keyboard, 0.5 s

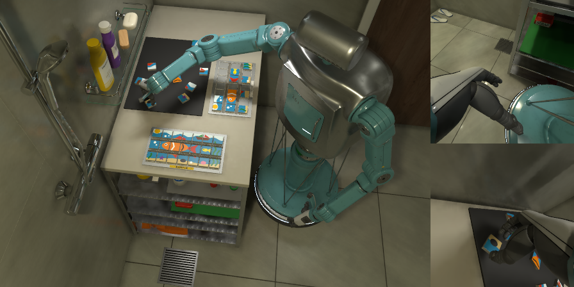R -298 1374 1124, 0 100 0, -54 1 84, 44, tips 15 17 124, 21 77 125, 4 76 125. L 388 1747 739, 4 75 66, 69 -50 52, 96, tips 15 12 123, 21 -106 124, 4 -106 125. Base. Camera 2219, 0 84 54, 100 0 0

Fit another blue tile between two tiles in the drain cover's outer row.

R> a1 f20 z4 thumb 0 -2 0 index 0 3 0 middle 0 2 0
